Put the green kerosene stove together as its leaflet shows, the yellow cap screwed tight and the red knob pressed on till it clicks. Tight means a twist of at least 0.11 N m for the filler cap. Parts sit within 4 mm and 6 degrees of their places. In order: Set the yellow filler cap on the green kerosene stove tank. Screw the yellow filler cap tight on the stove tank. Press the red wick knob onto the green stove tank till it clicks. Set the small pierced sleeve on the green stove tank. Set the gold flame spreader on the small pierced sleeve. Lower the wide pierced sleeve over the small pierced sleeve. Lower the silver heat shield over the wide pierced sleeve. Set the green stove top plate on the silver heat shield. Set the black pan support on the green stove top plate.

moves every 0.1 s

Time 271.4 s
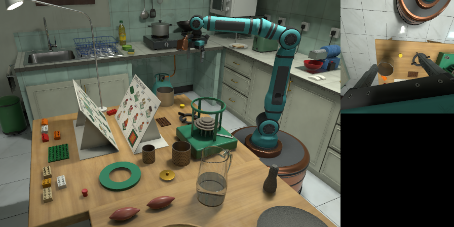C528 R541627672500600500564500423110

R501499500500500500460
R499504499500502500460
R497513498501505499460
R494523498501513498477
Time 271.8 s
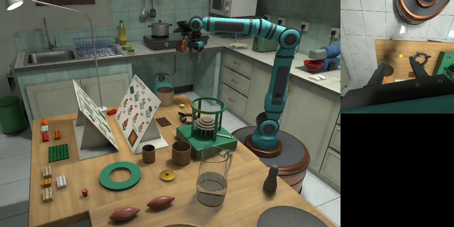C528 R540630672501600500561500421059

R492530497502524497500
R491534498502536496500
R492535498503547494500
R492536498502553494500
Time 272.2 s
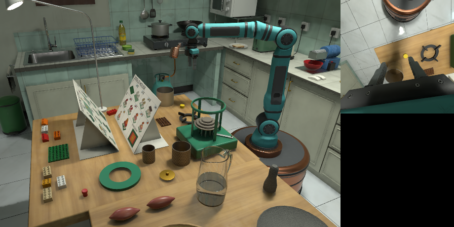C528 R537641671507600501525499403059

R493536498501556494500
R493536498500557494500
R494536499499558494500
R493536498498558494500
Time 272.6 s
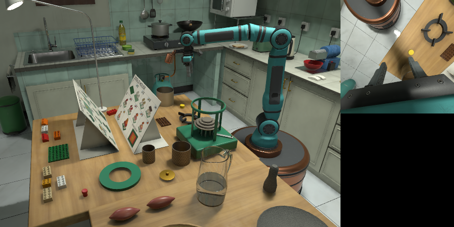C528 R534653671513599495462500408059

R493536498497558494500
R492536497495558494500
R492536496493558494500
R492535495490557495500
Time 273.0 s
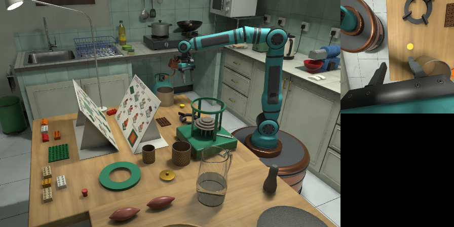C528 R531665670511597480414500450059

R492535493488556496500
R491534492486554497500
R490533491485551498500
R491530491486543500500
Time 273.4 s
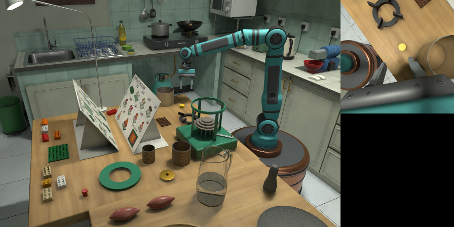C528 R528677667497593462400500507059

R492528490488534501500
R493526490492523502500
R495523490495514502500
R496518492
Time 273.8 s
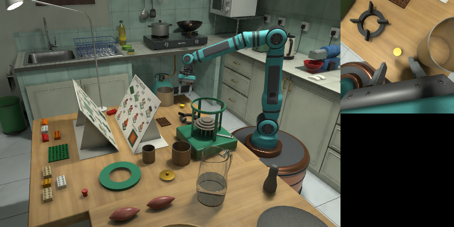C528 R525684664486589456405501532059

R498513493499503501500
R499508495
hold
R501502498
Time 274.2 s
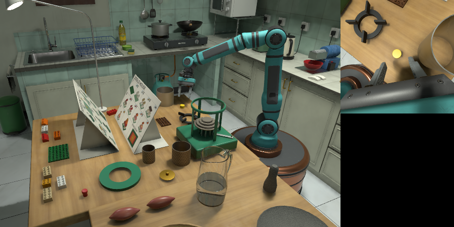C528 R524688662484588456406500535059

hold
hold
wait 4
R502497500
hold
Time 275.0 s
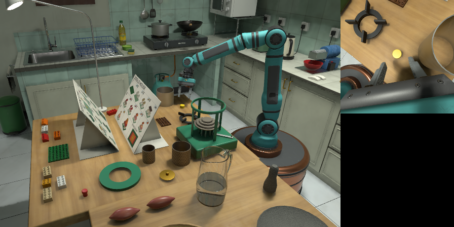C528 R524689662484588456406500535059

hold
hold
R501500499
R500507496
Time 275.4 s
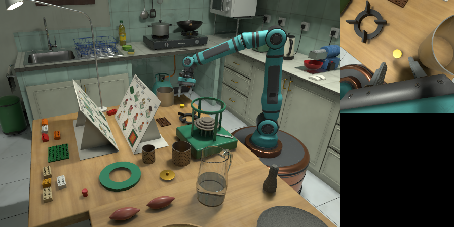C528 R525689662484588456406500535059

R498516491
R496524487
R495529485
R496528486
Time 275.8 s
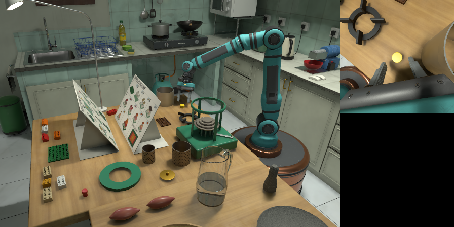C528 R523697658484588456406500535059

R497523488
R498514492
R500507496
hold
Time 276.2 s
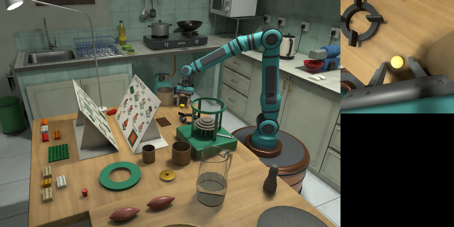C528 R522702655484588456406500534059

hold
hold
R501499500500500500469
hold
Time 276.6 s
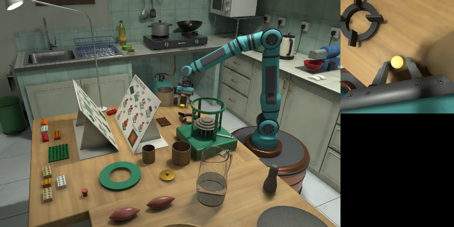C528 R522702655484588456406500535036

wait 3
R501498500500500500496
hold
hold
R501489499
R501480499
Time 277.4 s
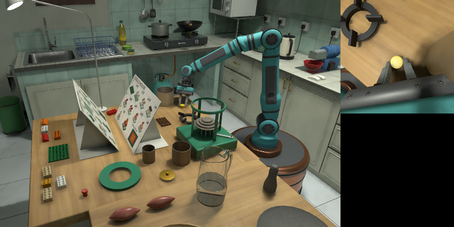C528 R522701655484588456406500535031

R503471495500499501500
R505467489500497501500
R510463477500490500500
R514460466500483500500
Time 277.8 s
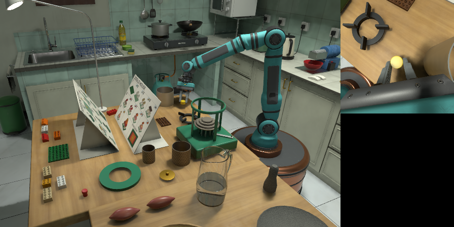C528 R523693654484588456406500533031

R519458455500472500500
R524457447499463500500
R528458440499456500500
R530460436499453500500
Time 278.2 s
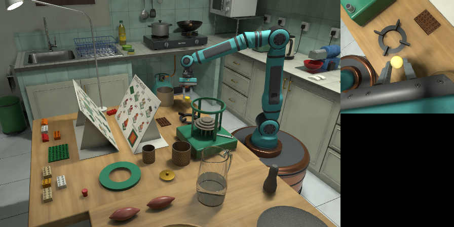C528 R530679637502589454400500496031

R532465434499452499500
R534471433499452499500
R536479433499453499500
R536487435499454499500
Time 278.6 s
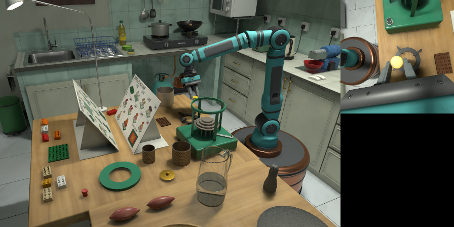C528 R540669615525589461416500446031

R535495440499460500500
R532502447499466500500
R529508456499476500500
R525513464500484499500
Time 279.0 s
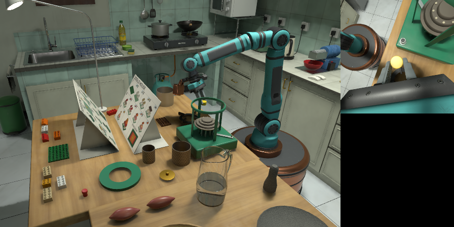C528 R550669597539589474444500417031

R520515474
R516515483500496500500
R511513490
R508510495
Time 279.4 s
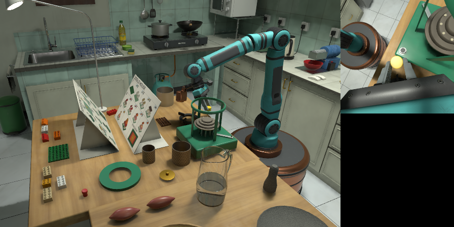C528 R555674590541588477451500413031

R505506497
R503503498
hold
R501500500
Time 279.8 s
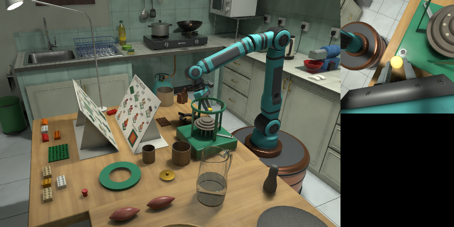C528 R556676590541588477451500413031

hold
hold
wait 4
R505502493
R508505485
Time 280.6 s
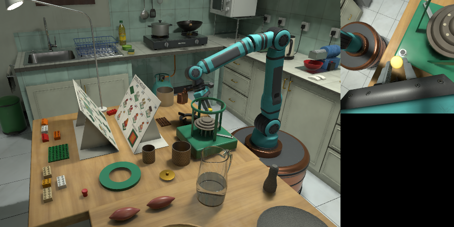C528 R557676589541588477451500413031

R511508479
R511510478
R508511483
R506511489
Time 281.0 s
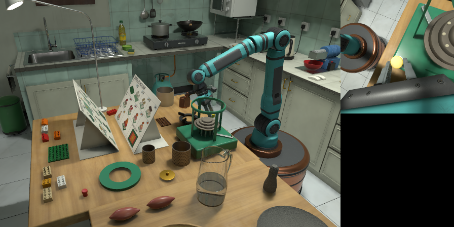C528 R560680582541588477451500413031

R503511495
R502510498
R501509499
R501508500
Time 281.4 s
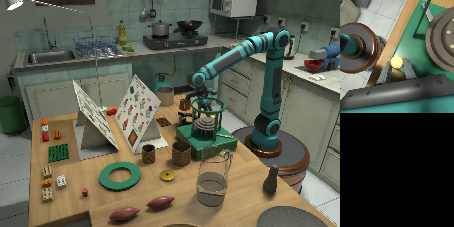C528 R560684581541588477451500413031

R501506500
hold
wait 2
R502501501500508500500
R502500502500517500500
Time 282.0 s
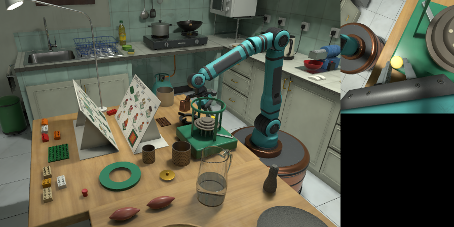C528 R560684581541588476449500414031

R503500502500529500500
R503500502500537500500
R504500502500544500500
R504500502501547500500
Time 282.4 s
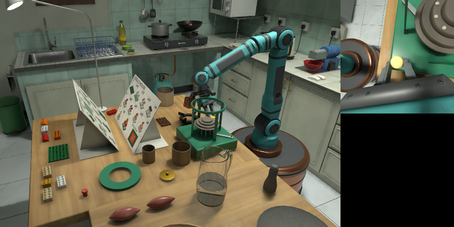C528 R560684581529588462421499438031

R504500501501548499500
R504500501501548499500
R504500500500549499500
R504500500500549499500
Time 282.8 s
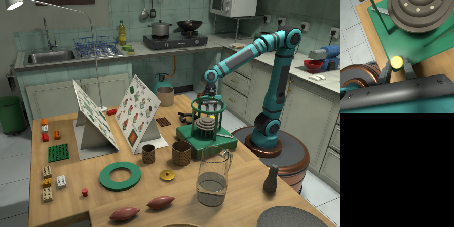C528 R560685581504588453401499488031

R504499500500549498500
R503499500500548498500
R503499499500547499500
R502499499499544499500
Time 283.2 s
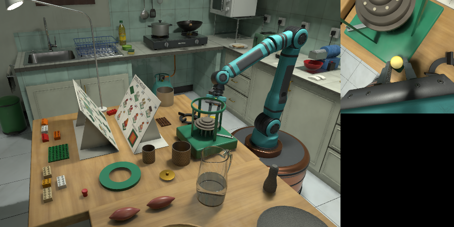C528 R560685581480589458409499542031

R502499500499537499500
R501499500498528499500
R501499500498518499500
hold
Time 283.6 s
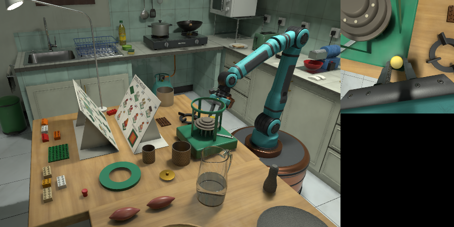C528 R561685581466588467429499571031

hold
hold
hold
hold
R501499501500500500512
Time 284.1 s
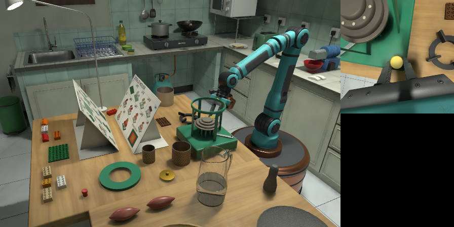C528 R561685581466588468432500573031

hold
R500499501
hold
R500498501500496500500
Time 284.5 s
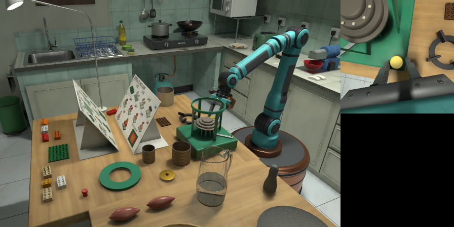C528 R560685582466588468432500573043

R500497501500489501500
R500497501499479501500
R499498501499470501500
R499499500498462500500
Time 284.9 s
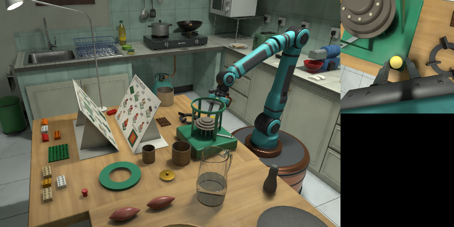C528 R560684582472588462419500559043

R498499500498455500500
R498498499498449501500
R499498498497444501500
R500498498497440500500
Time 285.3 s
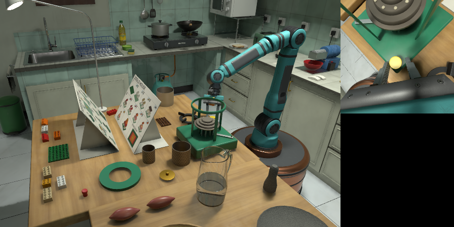C528 R560684581495587451400500509043

R501499498497438499500
R501498499497439499500
R502498500497444499500
R503498500497452499500
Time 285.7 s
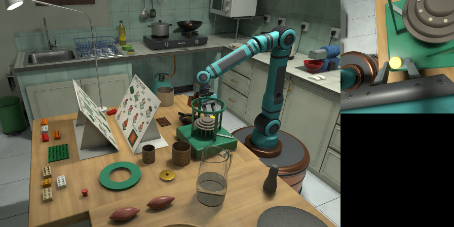C528 R560684581528586457416500445043

R503498501498462499500
R503499502499473499500
R503499502500484499500
R502499501500492499485
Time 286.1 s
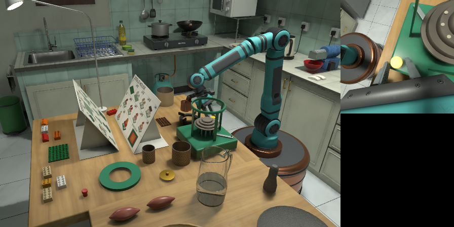C528 R560684581543585469441500419043

hold
R501499500
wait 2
R501499500500500500497
R502499501500501500497
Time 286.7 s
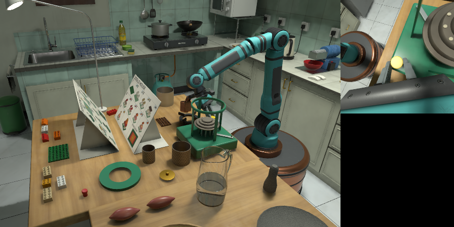C528 R560684581544585470443500418031

R502499501500508500500
R503500501500517500500
R503500501500528500500
R504500501500537500500
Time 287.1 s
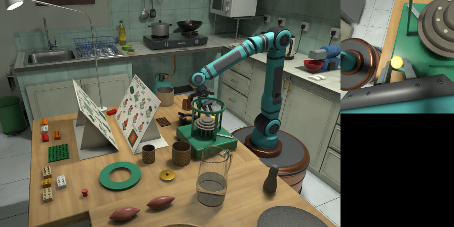C528 R560684581536585461428499431031

R504500501501544500500
R504500501501547499500
R504500501501548499506
R504499500500549499500
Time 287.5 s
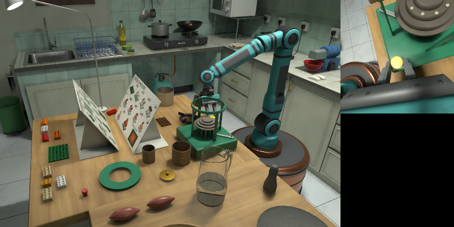C528 R560684581512585448403499476031

R504499500500549499500
R504499500500549499500
R503499499500549498500
R503499499499548499500
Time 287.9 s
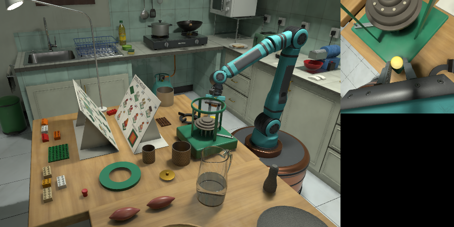C528 R561684581483585450405499531031

R502499499499545499500
R502499499499541499500
R501499500498535499500
R501499500498528499500
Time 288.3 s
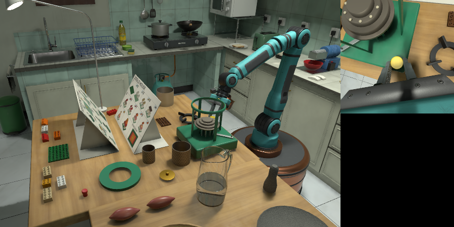C528 R561685581463585463428499570031

R501499500498520500500
hold
hold
hold
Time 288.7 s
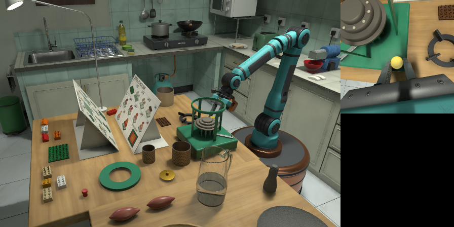C528 R561685581458585467438499578031

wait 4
R500499501
R500499501500500499500
hold
hold
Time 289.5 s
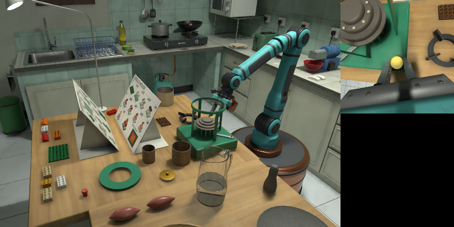C528 R561685581458585468438500578031

hold
R500499501499500500512
hold
hold
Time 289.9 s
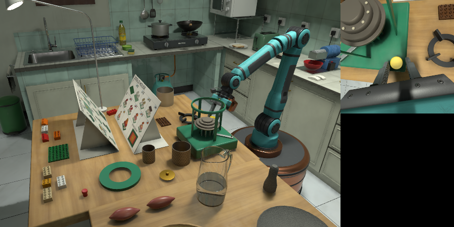C528 R560685581458585467438500578043

R501499501500500500500
R501499501500498500500
R500499501500492500500
R500499502500484500500
R499498501500474500500
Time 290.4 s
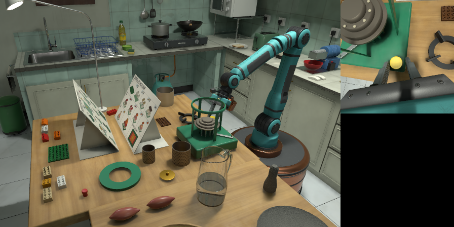C528 R560685582460585465435500576043

R499498501500468500500
R499499500500461500500
R499499500500456500500
R499498499499451501500
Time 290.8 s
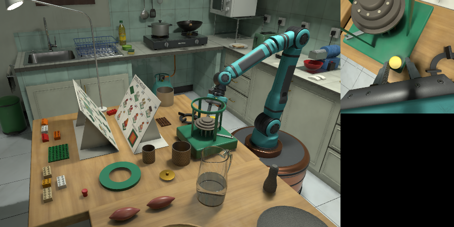C528 R560685582478585452409500542043

R500498498499445500500
R500498498499440500500
R501499498499437500500
R502499499499437500500
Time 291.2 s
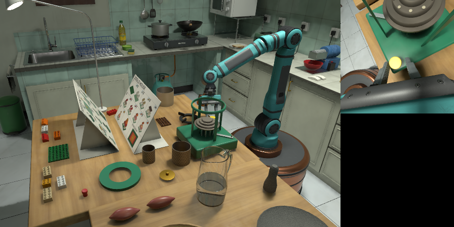C528 R560685581511585449402500479043

R503499500499442500500
R503498501499449500500
R503498502500460500500
R503499502500471499500
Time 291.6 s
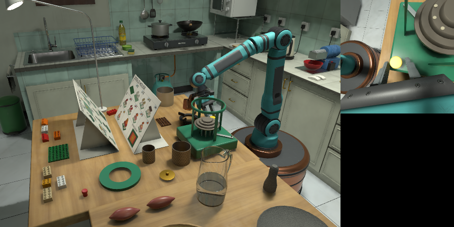C528 R560684581538585463431500428043

R502499502500483499500
R501499501500491500485
R501499500500497500500
hold
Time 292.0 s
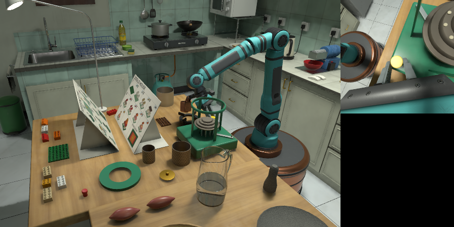C528 R560685581543585470443500418031

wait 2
R502499500500500500497
R502499501500501500500
R503499501500508500500
R503500501500517500500
R504500501500528500500
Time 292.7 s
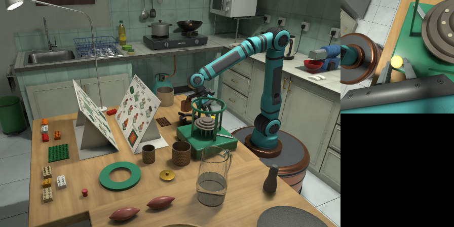C528 R560685581541585466437500422031

R504500501500537500500
R504500501500543499500
R504500501501547499500
R504500500501548499500
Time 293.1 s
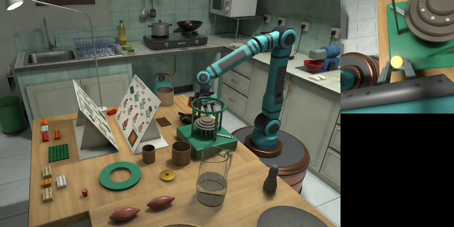C528 R561685581522585451410499457031

R504499500501549499500
R503499500500549499500
R503499499500549499500
R503499499499549499500
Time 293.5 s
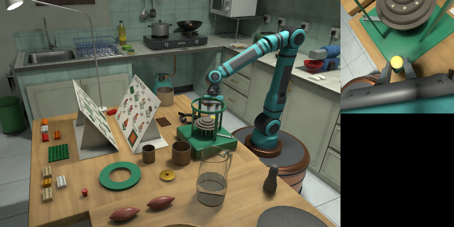C528 R561685581493585448401499511031

R502499499499548499500
R502499499499545499500
R502499499499541499500
R501499500499534500500
